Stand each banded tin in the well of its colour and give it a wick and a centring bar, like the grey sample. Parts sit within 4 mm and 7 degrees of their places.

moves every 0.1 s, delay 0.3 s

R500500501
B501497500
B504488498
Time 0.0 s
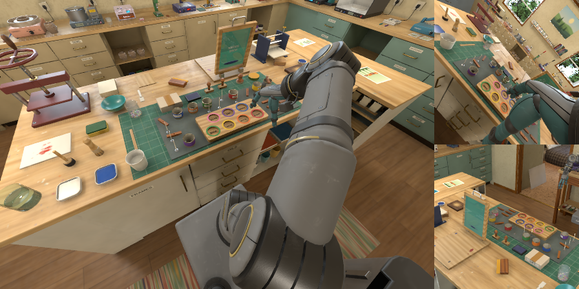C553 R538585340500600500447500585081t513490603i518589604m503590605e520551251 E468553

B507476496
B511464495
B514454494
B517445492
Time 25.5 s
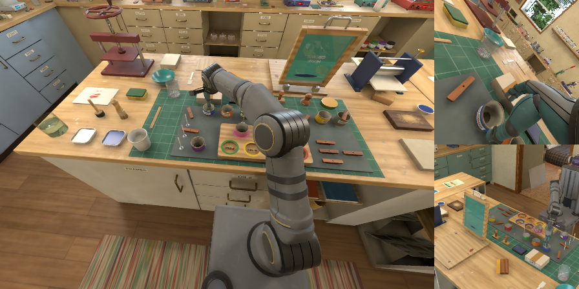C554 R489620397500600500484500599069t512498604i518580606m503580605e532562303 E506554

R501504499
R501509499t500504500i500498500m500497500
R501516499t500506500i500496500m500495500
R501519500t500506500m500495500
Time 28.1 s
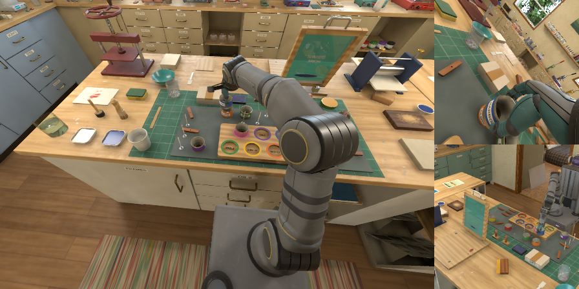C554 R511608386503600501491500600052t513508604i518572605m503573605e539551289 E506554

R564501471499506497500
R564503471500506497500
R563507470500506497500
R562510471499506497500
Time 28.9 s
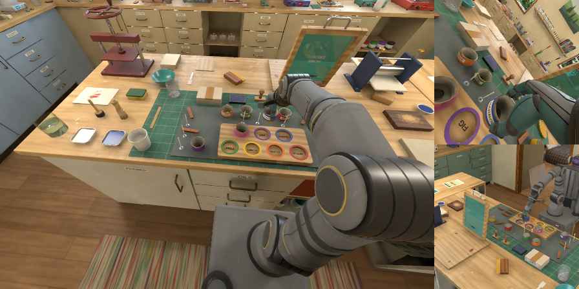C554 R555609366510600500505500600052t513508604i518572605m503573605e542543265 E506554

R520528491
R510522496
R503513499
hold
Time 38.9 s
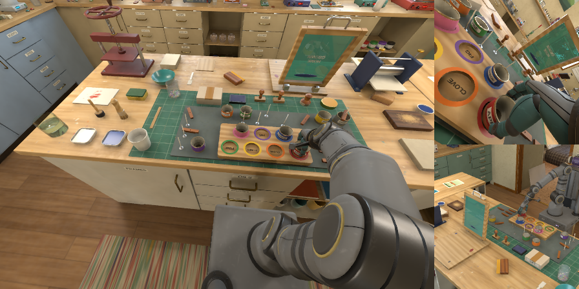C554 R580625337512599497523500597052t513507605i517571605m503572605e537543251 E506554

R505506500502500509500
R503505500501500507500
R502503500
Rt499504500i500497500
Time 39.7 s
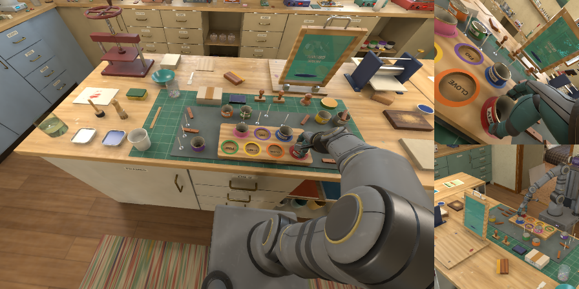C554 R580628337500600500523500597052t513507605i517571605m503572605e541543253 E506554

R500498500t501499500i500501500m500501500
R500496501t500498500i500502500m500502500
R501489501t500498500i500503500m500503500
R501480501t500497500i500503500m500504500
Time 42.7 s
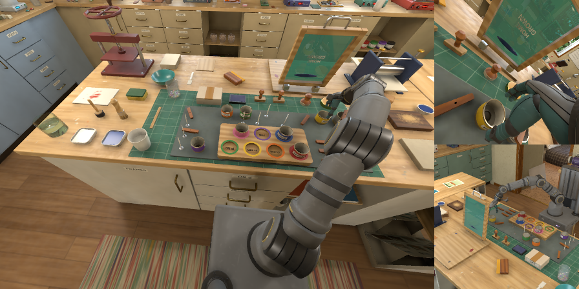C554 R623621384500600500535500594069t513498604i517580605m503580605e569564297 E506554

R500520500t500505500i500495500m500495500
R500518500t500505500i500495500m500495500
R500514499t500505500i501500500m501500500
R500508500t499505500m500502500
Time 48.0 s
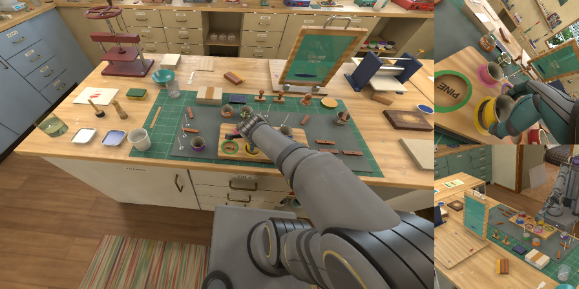C554 R535623341511599496535500594052t513507605i518572605m503572606e539544248 E506554

R498504501
R500504501501500503500
R502504500502500506500
R504505499503500509500
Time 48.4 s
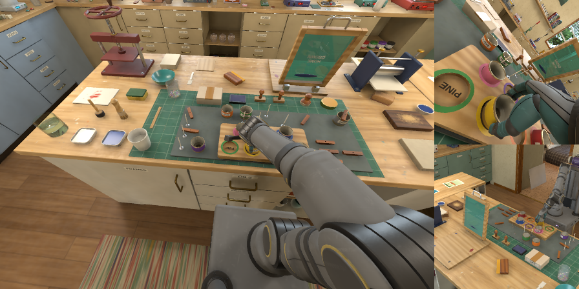C554 R535625341511599496535500594052t513507605i518572605m503572606e538544249 E506554

R505506499504500509500
hold
R502503500
hold
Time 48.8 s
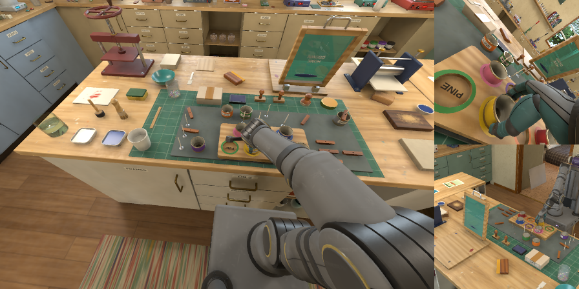C554 R535627341506600498535500594052t513507605i518572605m503572606e539544248 E506554

hold
hold
hold
hold
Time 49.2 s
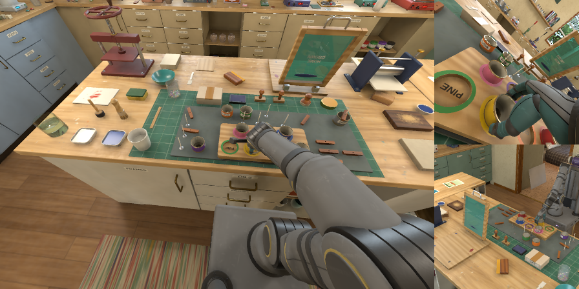C554 R535628341500600500535500594052t513507605i518572605m503572606e539544247 E506554

hold
R501501500
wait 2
R501500500t500503500i500498500m500499500
Rt500501500i500499500
R500499500t500499500i500501500m500501500
R500497501t500499500i500502500m500502500
R500490501t500498500i500502500m500502500
R500481502t500497500i500503500m500503500
R498470506500498500500t500494500i500505500m500506500
R495463514500496500500t500494500i500506500m500506500
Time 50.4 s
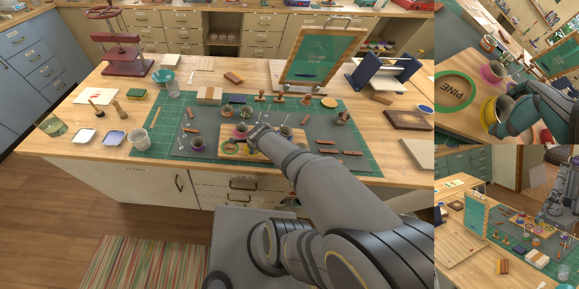C554 R535627341501600500535500594055t513506604i518573605m503573606e539544247 E506554

R489465528500492500500
R483472542500489500500
R478481552500486500500
R477488557500485501500t500499500
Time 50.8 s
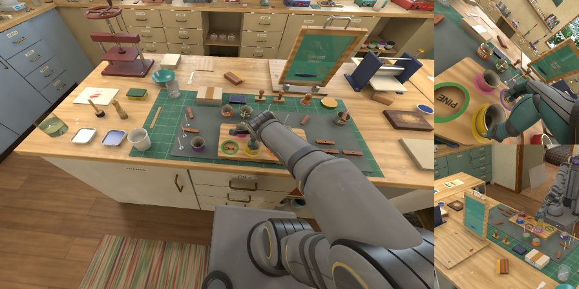C554 R534617343501600500533499594066t512500605i518579605m503579606e540544245 E506554

R476493558500484501500
R476497558500484500500
R475500558501484500500
R475504557501484500500
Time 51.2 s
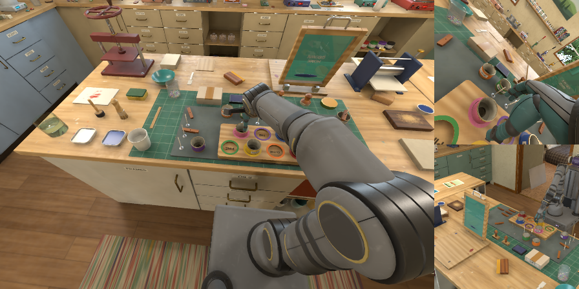C554 R526611361500600500517500599069t512499604i518580605m503580606e541543258 E506554

R477509555501485501500
R479514551501486501500
R483519541501489501500
R488522530501491501500
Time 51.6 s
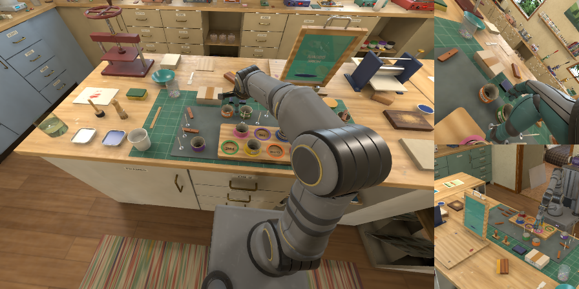C554 R518611380501600499498501600070t512498604i518580605m503580606e540546278 E506554

R494522517
R498518508
R499511502
hold
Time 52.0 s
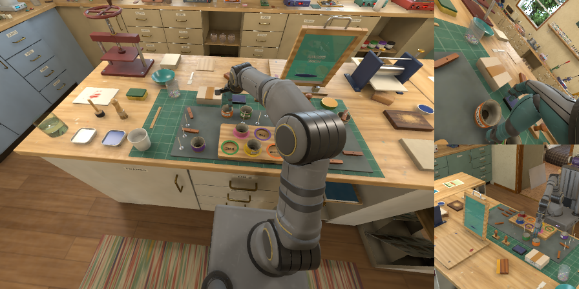C554 R512617394500600499485501599069t512498604i518580605m503580606e539554293 E506554

hold
hold
hold
hold
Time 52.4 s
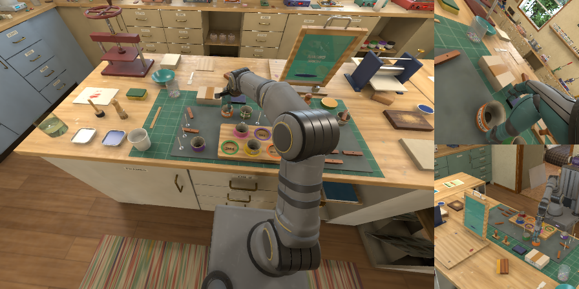C554 R511621395500600500484500599069t512498604i518580605m503580606e539556296 E506554

hold
R501499500
R501498500
hold
R501499500
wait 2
R501505500
R501510500t500503500i499497500m500498500
R501517500t500505500i499495500m500496500
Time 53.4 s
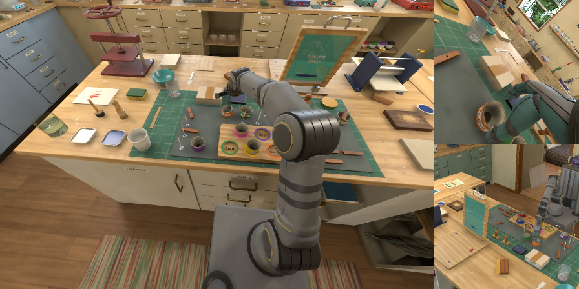C554 R511621395500600500484500599069t512498604i518580605m503580606e539555296 E506554

R501520500i500495500m500496500
R501520500t500505500i500495500m500495500
R501517500t500505500i500495500m500495500
R501512500i500495500m500495500
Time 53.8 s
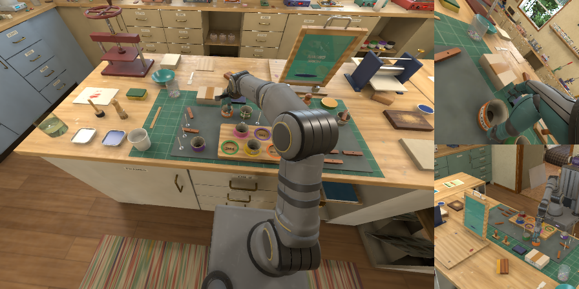C554 R511625395500600500484500599063t513502605i517577605m503578606e539556297 E506554

R500508499t500504500i500495500m500495500
R500504500t500499500i501500500m500495500
R500502500t500502500i500499500m500500499
Rt500504500i500497500m500500499
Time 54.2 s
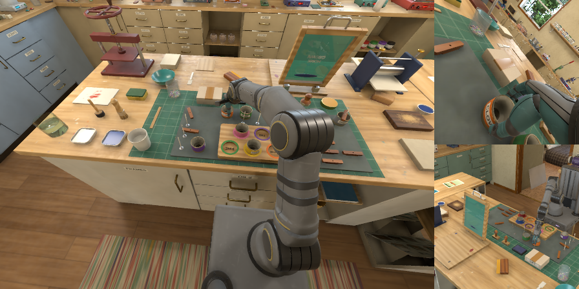C554 R512630395500600500484500599054t513506605i518572605m503572606e538557298 E506554

hold
Rt501505500m500499500
R501498500m500498500
R501491500
R501480500
R501463499
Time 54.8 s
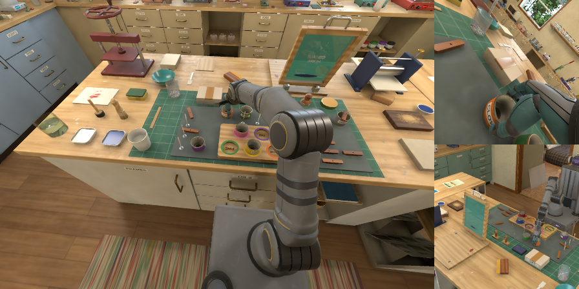C554 R511631395500600500484500599053t512506604i518571605m503572605e538557298 E506554

R503452497
R512449486500500499500
R523454473500500497500
R534467459500500497500
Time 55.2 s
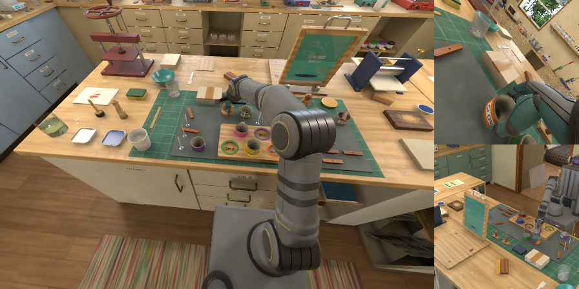C554 R511625395500600500484500599052t513507604i518571605m503571605e539556297 E506554

R540480451500500497500
R543491448500500497500
R544497447500500496500
R544502446500500496500
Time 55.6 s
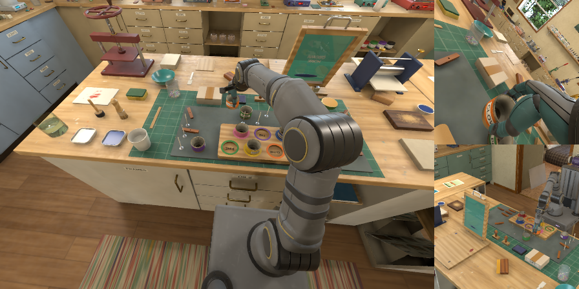C554 R518610387502600501484500599052t513507604i518571605m503571605e541550286 E506554

R545506446500500496500
R544510447500500497500
R544512448500500497500
R542516449499500497500
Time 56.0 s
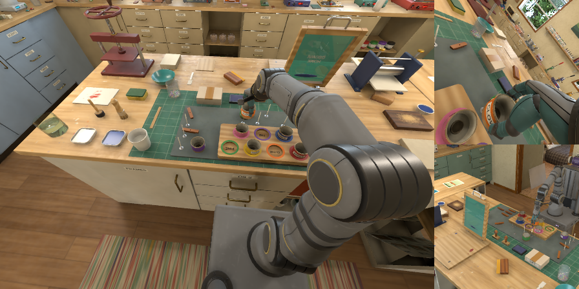C554 R532607369506600502484499599052t513507604i518571605m503571605e542544267 E506554

R540520452499500497500
R533525460
R526527470
R515525482499500499500t499504500
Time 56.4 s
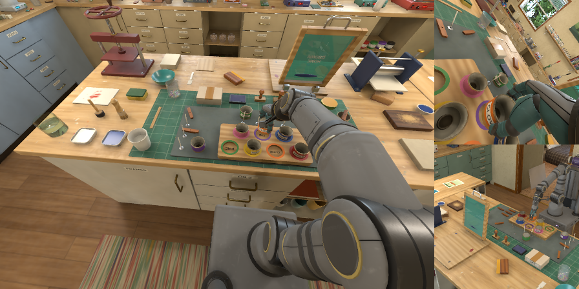C554 R547611351510599502484499599052t513507604i518571605m503571605e539543250 E506554

R509521492
R503513498
hold
hold
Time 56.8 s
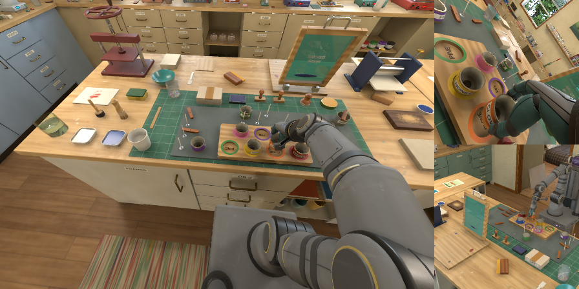C554 R557620340511599502484500599052t513507604i518571605m503571605e540545243 E506554

R501500500
hold
hold
hold
